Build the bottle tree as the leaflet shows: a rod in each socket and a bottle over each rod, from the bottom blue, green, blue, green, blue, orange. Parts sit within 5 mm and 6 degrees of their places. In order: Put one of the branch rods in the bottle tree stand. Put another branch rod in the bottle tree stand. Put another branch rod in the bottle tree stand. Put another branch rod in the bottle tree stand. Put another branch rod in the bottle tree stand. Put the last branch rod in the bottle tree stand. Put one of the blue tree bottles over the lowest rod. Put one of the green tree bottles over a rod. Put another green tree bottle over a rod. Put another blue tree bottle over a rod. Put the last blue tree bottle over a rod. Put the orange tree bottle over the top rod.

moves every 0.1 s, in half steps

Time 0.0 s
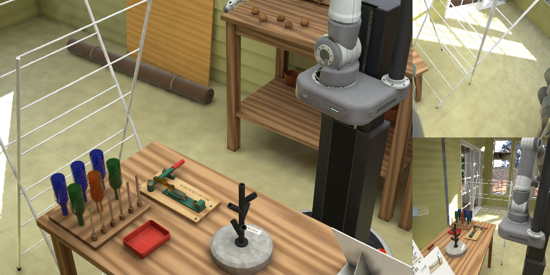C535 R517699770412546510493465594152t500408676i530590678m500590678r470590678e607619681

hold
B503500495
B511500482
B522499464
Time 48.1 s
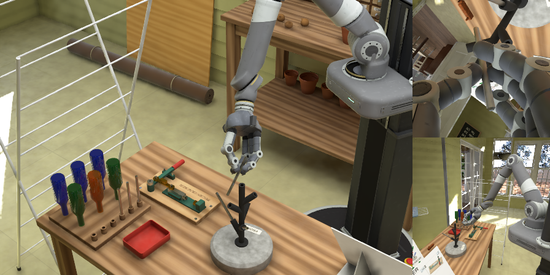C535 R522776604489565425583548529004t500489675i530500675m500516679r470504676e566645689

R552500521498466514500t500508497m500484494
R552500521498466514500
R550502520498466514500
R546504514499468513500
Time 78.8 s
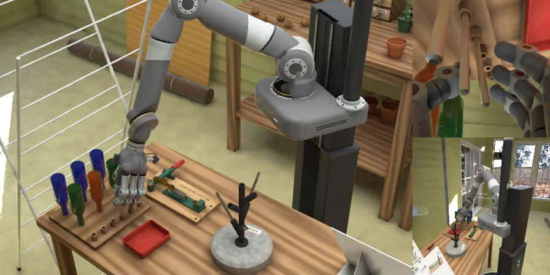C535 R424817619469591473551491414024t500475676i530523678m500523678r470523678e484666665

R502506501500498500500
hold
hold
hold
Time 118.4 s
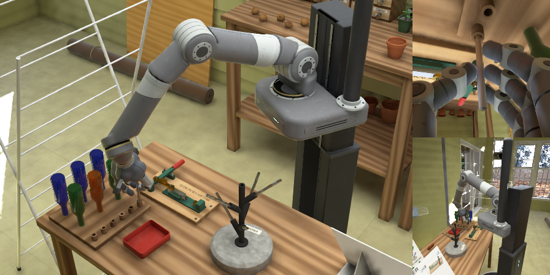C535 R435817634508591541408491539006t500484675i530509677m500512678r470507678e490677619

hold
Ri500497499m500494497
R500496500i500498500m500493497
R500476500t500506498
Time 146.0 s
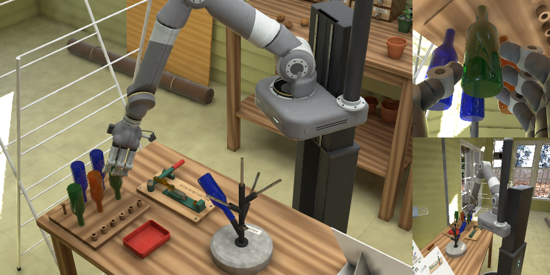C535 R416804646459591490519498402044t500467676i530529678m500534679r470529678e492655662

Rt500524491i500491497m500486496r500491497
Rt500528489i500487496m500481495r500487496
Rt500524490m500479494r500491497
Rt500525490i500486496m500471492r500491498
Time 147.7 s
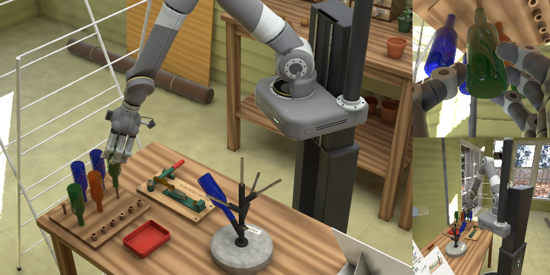C535 R417788644459591490521499402040t500472674i530525677m500536679r470518675e500646665

R546468417513486495500
R553482401517486492500
R553484401517486492500
R554482404515486491500
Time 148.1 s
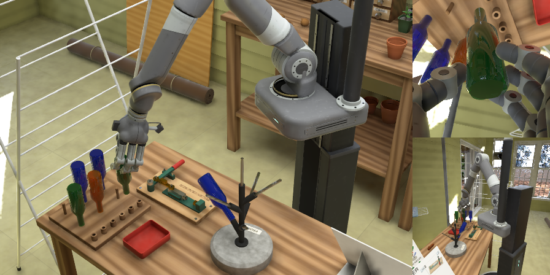C535 R428783623465594496533508406040t500473674i530525677m500536679r470518675e509641647

R556482404515486491500e541492424
R554484404516484494500e539496428
R553484401516484494500t500524491i500485495m500471491r500496499e534500439
R551484405515486491500e530502448
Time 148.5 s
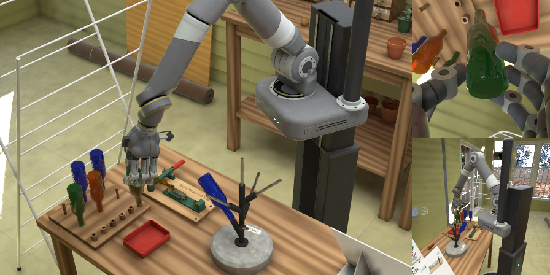C535 R440780602470595503544517412040t500473674i530523676m500536679r470518675e517639632

R553484405515486491500e526506451
R554484404514484493500i500488496
R556484404514484493500
R559482408514484493500
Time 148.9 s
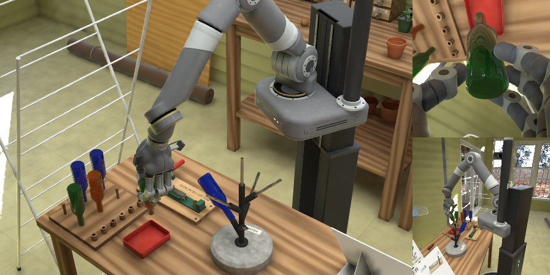C535 R452776581475596511555523420040t500472674i530523676m500536679r470517675e522641622

R561482411516486494500
R567484414517486492500
R572484416515484491500
R574482423514484493500
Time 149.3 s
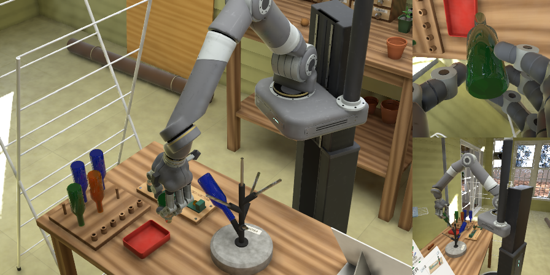C535 R468773562478596519566529430040t500472674i530523676m500536679r470517675e527644612

R579480426514484493500
R582480429517486492500
R585482433517486492500
R586482435514484493500
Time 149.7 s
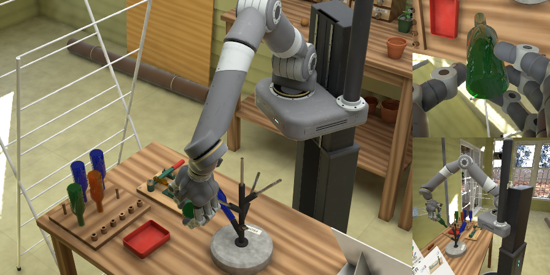C535 R486768547481594528575533442040t500472674i530523676m500536679r470517675e533648603

R589480439514484493500
R590480440514486493500
R589482439516486494500
R589484439517486492500
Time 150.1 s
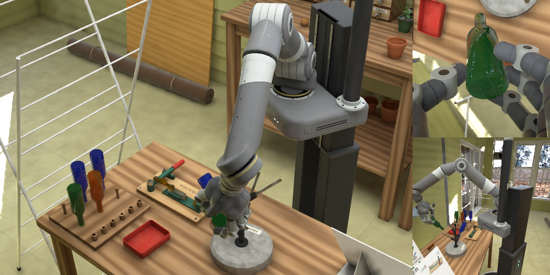C535 R506764533482591536582534455040t500472674i530523676m500536679r470517675e540654594

R590482440515484491500t500524492m500470490r500498499
R588482441514484493500
R582486449513486495500
R555504479511492496500
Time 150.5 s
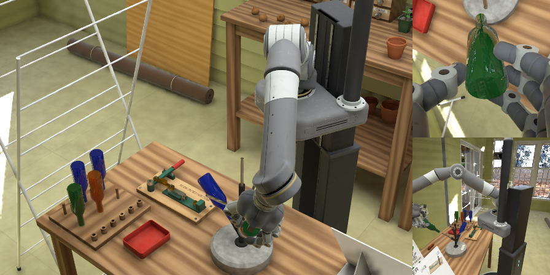C535 R524761521482588544588534468040t500472675i530522676m500536679r470517675e548664584

R525520509505496498500
R503514517
hold
R500498500
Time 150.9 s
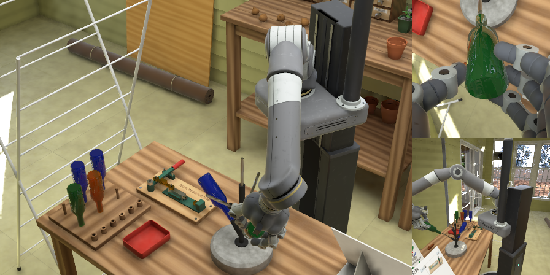C535 R526763523482588545589534469040t500472675i530522676m500536679r470517675e549665583

hold
hold
hold
R500500504
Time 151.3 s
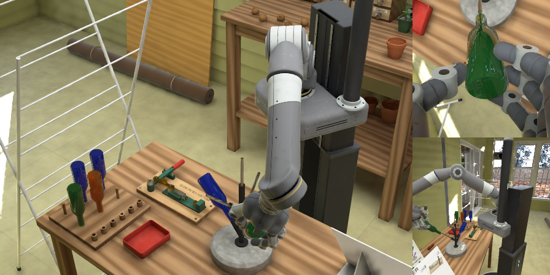C535 R526763523482588545589534469040t500472675i530522676m500536679r470517675e549665583

R501500507
R501498512
R501496513
R501498512
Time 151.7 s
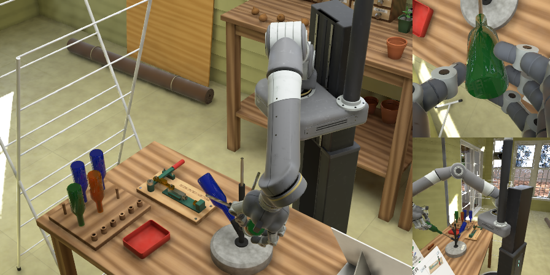C535 R526763526482588545589534469040t500472675i530522676m500536679r470517675e549663585

R500502509501500498500
R499504508
R499506508
R498508505503502499500
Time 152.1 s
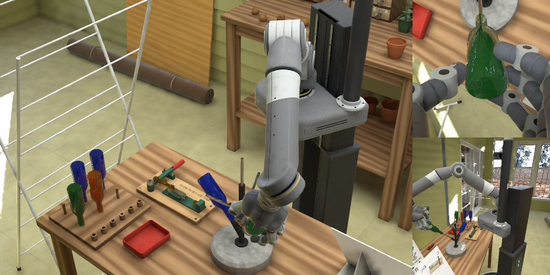C535 R526765528483588545589533469040t500472675i530522676m500536679r470517675e549662585

R495508502505502498500
R492510499505504498500
R494510499505504498500m500469490r500499500
R494508499505502498500
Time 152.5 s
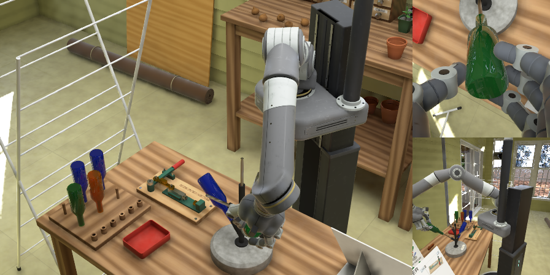C535 R525767528486586549589533468040t500472675i530522676m500536679r470517675e547666583

hold
R499500502
R501498503
hold
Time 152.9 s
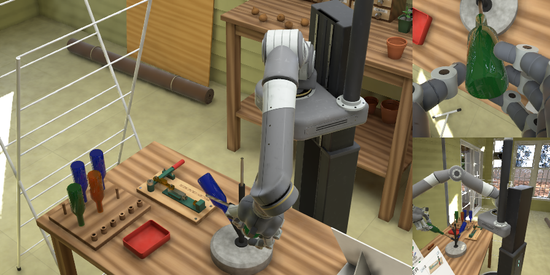C535 R524767528486586549589533468040t500472675i530522676m500536679r470517675e547667582

hold
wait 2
R502500501
hold
hold
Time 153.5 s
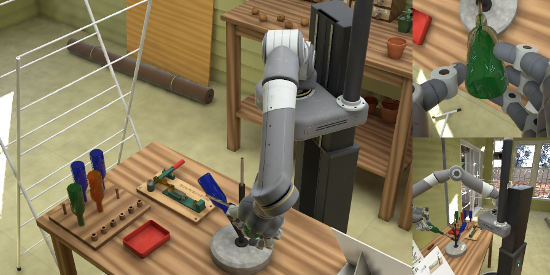C535 R524767528486586549589533468040t500472675i530522676m500536679r470517675e547667582

hold
R499510513
R497522527
R496528533
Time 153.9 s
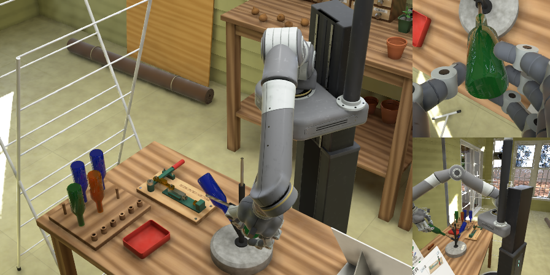C535 R524771531486586550589533468040t500472675i530522676m500536679r470517675e547666583

R496530533503500499500
R498530530504502500500
R499530526504500500500
R499530526504500500500
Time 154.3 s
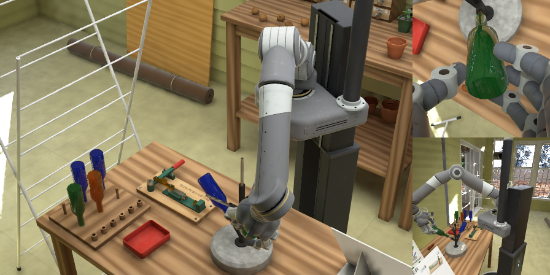C535 R524778538486584552589534469040t500472675i530522676m500536679r470517675e545665584

R498530525504500500500
R497528523504500500500
R498524519504500500500
R500512511
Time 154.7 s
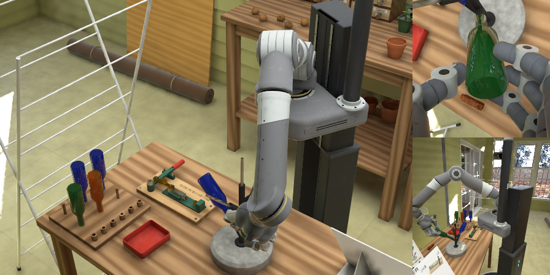C535 R523784542486583555589535470040t500472675i530522676m500536679r470517675e544667583

R500502504502500501500
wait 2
R499500502t500518494i500491496m500477493
Rt500506498i500497499m500492498r500499500
Rt500499500i500501500m500501500r500501500
Rt500498500i500502500m500502500r500502500
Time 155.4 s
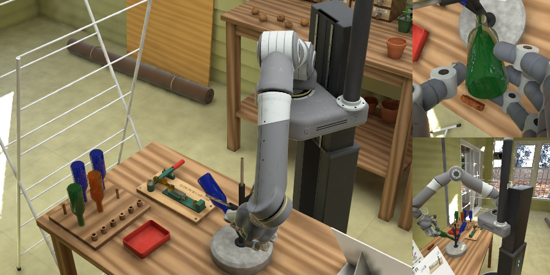C535 R523784542486582555589535470043t500471675i530523676m500537679r470517675e544668583

Rt500497500i500504500m500503500r500504500
R500498500t500496500i500505500m500503500r500505500
Rt500487500i500517501m500511499r500520502
Rt500484501i500522502m500513500r500526503
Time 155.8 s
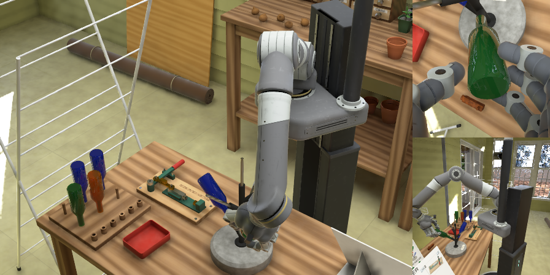C535 R523784542486582555589535470053t500466675i530529676m500542679r470525676e544668583

Ri500516502m500510500r500531502
R500486485m500503500r500515501
R501468468t500499500i500498500m500497500r500499500
R500444465497502503500t500502500m500495500r500495500
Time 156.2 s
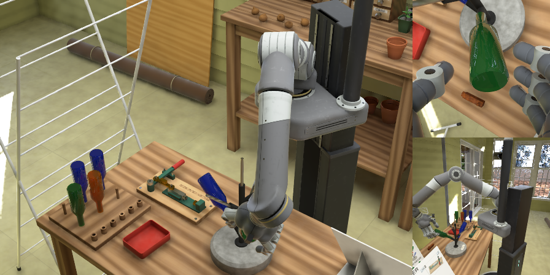C535 R523780539486582555589535470073t500454676i530545678m500550678r470549678e545668582

R494424473492506503500t500502500m500495500r500495500
R480410495487510505500m500495500r500496500
R467410516485514509500m500495500
R445438535483516510500t500502500i500499500m500499500r500499500
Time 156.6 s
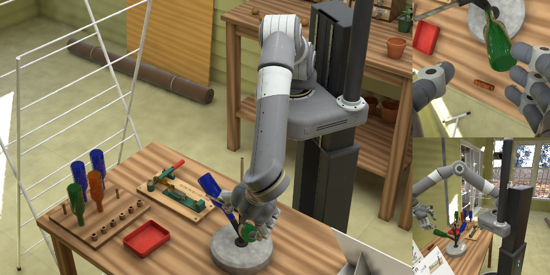C535 R519762537486586548585536461066t500456676i530542678m500545679r470543678e546657590

R424474547483516510500t500506499i500497499m500498499r500498499
R411502552483516508500t500501500i500499500m500498500r500499500e477460547
R411516552486516507500t500499500
R413520553485514509500
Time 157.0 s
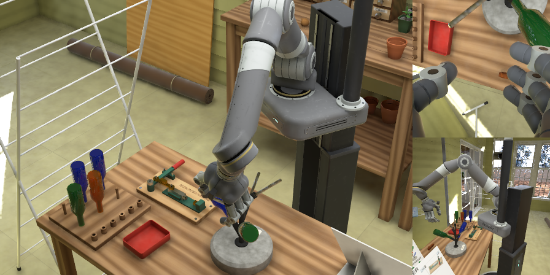C535 R501761547485591539576535446061t500458676i530541678m500542678r470542678e540648600

R411520552483512508500m500499500
R411520552483514508500
R411520552485514509500
R413522553485512509500
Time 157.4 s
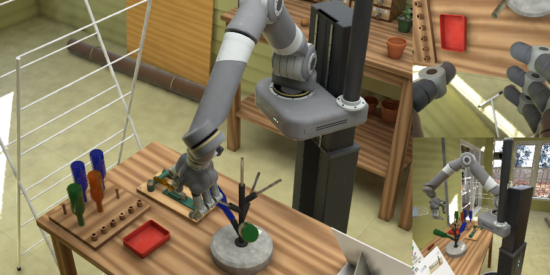C535 R482766559483594530568533434062t500457676i530541678m500542678r470542678e534644608

R413520553483512508500
R413520553483514508500
R411520552483514510500
R411522552483512510500
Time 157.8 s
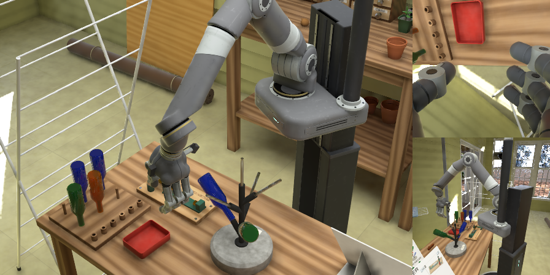C535 R462770570480596520558528424062t500457676i530541678m500542678r470542678e527643615

R413522553485512509500
R413522553485514509500
R411522552483514508500
R411520552483512510500
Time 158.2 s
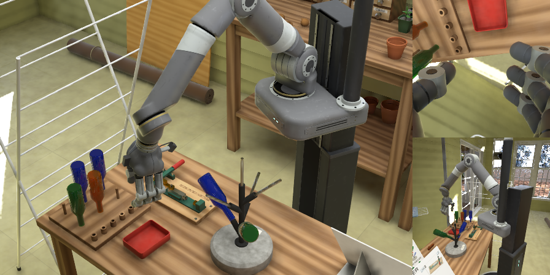C535 R442775582476596512548522415062t500457676i530541678m500542678r470542678e518645621

R410520554484512511500
R413522553485514509500
R412522550483514508500
R411522552483512510500
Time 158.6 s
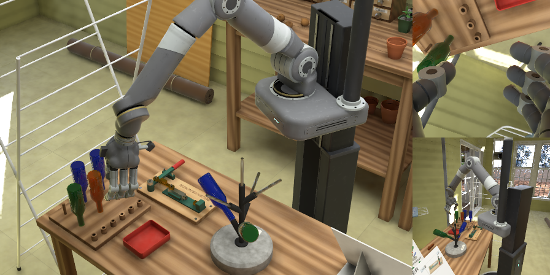C535 R423780593471595503538515409062t500457676i530541678m500542678r470542678e508649627

R413522553483512510500
R414522551483514510500
R414522551485514509500
R422520546486510507500
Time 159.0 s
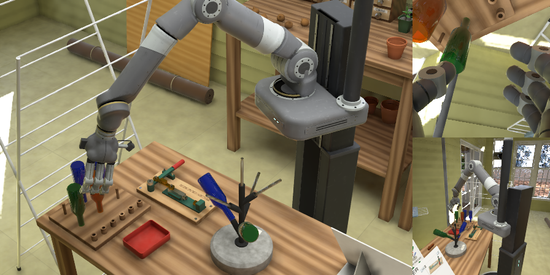C535 R403785605464593496527506404062t500457676i530541678m500542678r470542678e497655636

R433516538488508508500
R444514532488508508500
R450512528490508507500
R465508519494506504500
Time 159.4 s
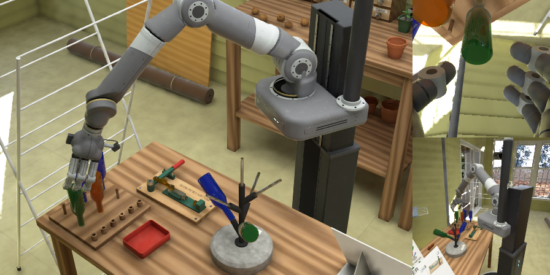C535 R390788613459591491520499402062t500457676i530541678m500542678r470542678e489662644

hold
hold
hold
R501518498
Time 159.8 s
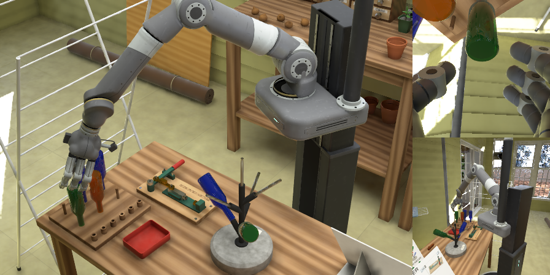C535 R388789614459591490519498402062t500457676i530541678m500542678r470542678e488663645

R501540498
R501552498500498500500
R501550498t500504500i500496500m500495500r500496500
R500544500t500512500i500488500m500488500r500488500
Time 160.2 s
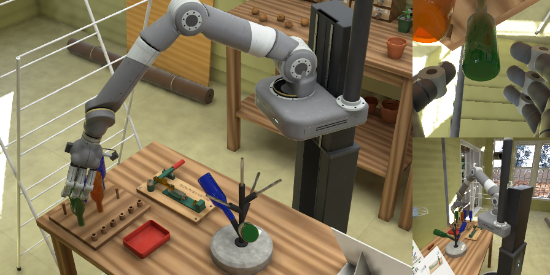C535 R388799613459591490520498402061t500457676i530541678m500541678r470541678e485669644

R500536500i500488500m500488500r500488500
R501520498t500512500i500488500m500488500r500488500
Rt500503499i500499499m500498499r500499499
Rt500513496i500496498m500492497r500496498
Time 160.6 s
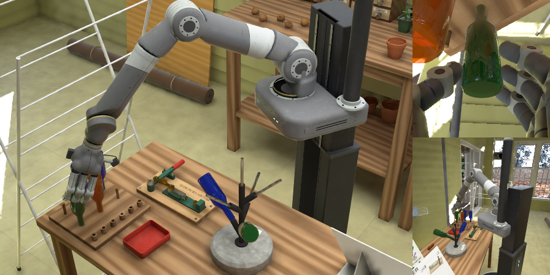C535 R388803613459591490520498402044t500466676i530528678m500533679r470529678e483672643

R500502500t500524491i500491497m500485495r500492497
Rt500528489i500488497m500481495r500488497
Rt500524490i500491497m500479494
Rt500525490i500487496m500472492r500491498
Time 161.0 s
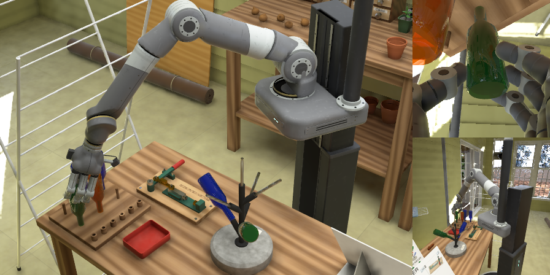C535 R388804613459591489520498402041t500473674i530525676m500537679r470521675e483672643

Rt500525491i500486496m500470492
hold
Rr500494498
hold
hold
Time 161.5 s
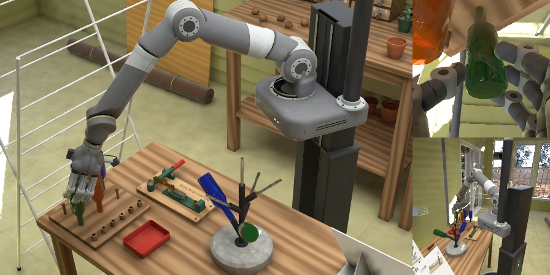C535 R388804613459591489520498402041t500472674i530524677m500535679r470519675e483672644

R500476500
R500450500
R503426499
R509418495503500499500e533450495
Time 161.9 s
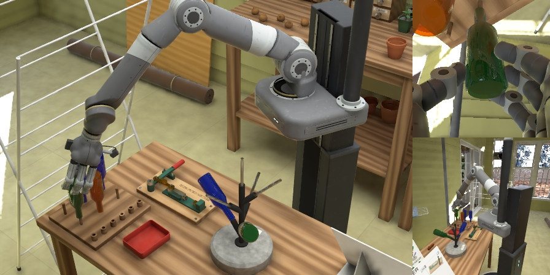C535 R389792613459591490520498402041t500472674i530523676m500536679r470519675e486666645

R531426474504502491500
R558440454508502482500
R572448442511502476500
R574452441511504474500
